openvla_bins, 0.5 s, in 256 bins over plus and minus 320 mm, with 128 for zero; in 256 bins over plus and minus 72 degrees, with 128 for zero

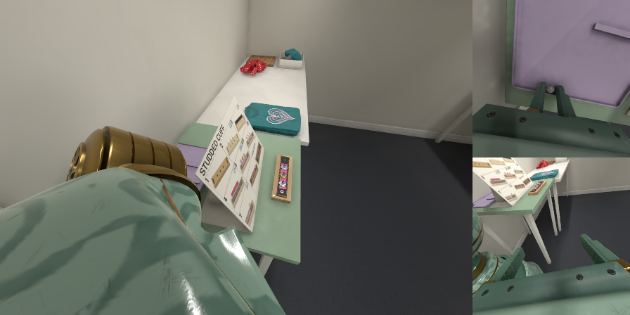R 287 471 233, -4 -34 94, 100 -6 2, 110. L -310 146 629, 0 71 71, 96 19 -18, 22. Base. Head 60 45. Camera 569, 0 -71 -70

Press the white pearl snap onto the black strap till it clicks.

128 128 128 128 128 128 255 128 131 131 128 128 128 50 128 128 128 128 128
